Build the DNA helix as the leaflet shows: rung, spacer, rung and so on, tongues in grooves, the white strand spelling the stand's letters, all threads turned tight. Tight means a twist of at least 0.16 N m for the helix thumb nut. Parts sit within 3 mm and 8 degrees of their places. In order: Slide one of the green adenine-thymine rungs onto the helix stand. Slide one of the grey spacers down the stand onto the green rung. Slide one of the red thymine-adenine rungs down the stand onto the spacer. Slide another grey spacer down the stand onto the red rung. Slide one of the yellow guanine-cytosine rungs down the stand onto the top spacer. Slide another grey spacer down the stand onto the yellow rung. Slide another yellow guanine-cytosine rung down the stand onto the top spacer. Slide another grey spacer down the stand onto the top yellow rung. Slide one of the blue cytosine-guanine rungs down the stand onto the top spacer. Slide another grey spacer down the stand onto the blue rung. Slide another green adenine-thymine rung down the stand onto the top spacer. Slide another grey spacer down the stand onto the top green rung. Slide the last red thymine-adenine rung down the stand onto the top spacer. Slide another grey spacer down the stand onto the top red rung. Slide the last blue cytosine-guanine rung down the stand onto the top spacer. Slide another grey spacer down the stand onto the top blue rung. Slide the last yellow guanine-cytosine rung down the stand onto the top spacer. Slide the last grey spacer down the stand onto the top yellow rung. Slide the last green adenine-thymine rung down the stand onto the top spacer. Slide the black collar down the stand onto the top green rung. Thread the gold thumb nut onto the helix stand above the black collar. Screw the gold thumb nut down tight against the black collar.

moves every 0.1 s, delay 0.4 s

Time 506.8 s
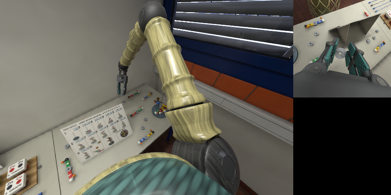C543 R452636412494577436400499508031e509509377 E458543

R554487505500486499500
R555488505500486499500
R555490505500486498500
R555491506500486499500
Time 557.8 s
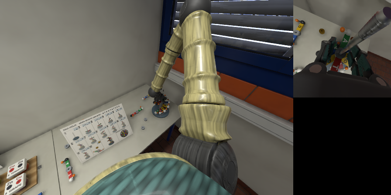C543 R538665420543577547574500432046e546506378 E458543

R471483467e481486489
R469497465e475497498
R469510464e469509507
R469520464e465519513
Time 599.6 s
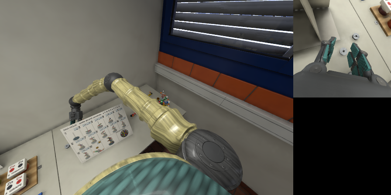C543 R352691355501576435400500498046e450585367 E458543

hold
hold
hold
hold
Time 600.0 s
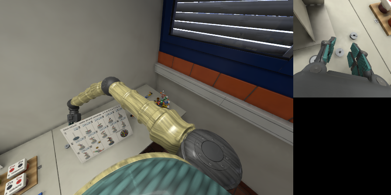C543 R349694353501576436400500499046e448587366 E458543

R500499501
hold
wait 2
R500508496
R500516494
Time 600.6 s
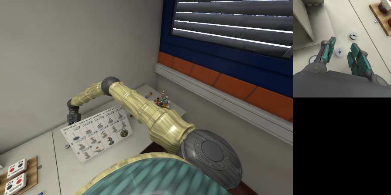C543 R349694353501577436400500499046e448587366 E458543

R500519494
R499517497
R500513499
R501511499
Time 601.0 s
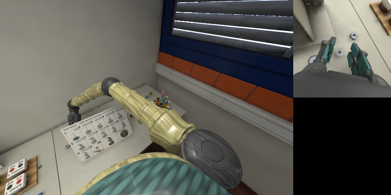C543 R349697352501577436400500499046e448589365 E458543

R500507500
R500504500
hold
hold
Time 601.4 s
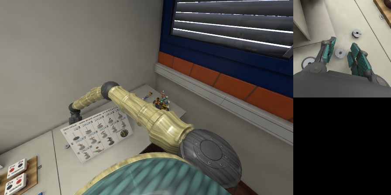C543 R349704351501576436400500499046e447594363 E458543

hold
R500500500500500500460
R500500500500500500460
R500499499500500500460
R500499499500500500490
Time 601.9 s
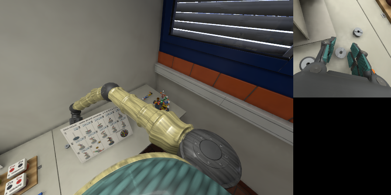C543 R349705351501577436400500499046e446595363 E458543

R500500500500500500490
R500500500500500500490
hold
hold
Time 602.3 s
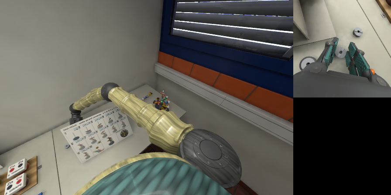C543 R349705351501577436400500499033e446595363 E458543

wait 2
R500494500
R500487500e504490505
R501475501500499500500e506482508
R504466503500498500500e506475510
R510459509500496500500e510467512
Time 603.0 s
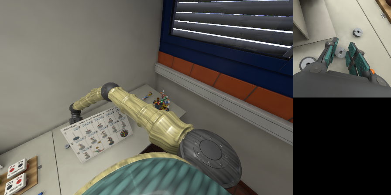C543 R349704351501577436400500499033e447594363 E458543

R518457516500494499500e513466514
R525459523500492499500e519468515
R530463525499492500500e522472517
R534467527499492500500e524473517
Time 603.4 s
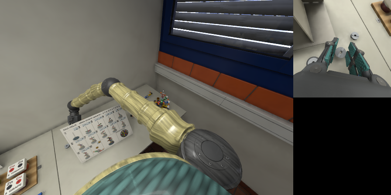C543 R350692352502577436400500497033e450582367 E458543

R536469529500492499500e525475516
R538471528500492499500
R539473527499492499500
R540474527500492499500
